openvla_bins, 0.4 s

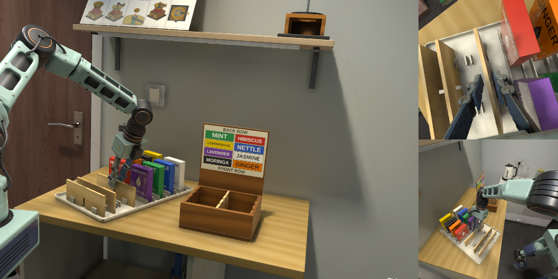R -321 142 1288, -40 81 43, 62 -12 78, 23. Base. Camera 503, 8 -98 -21

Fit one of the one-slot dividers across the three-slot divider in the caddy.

128 128 128 128 128 128 3 128 128 128
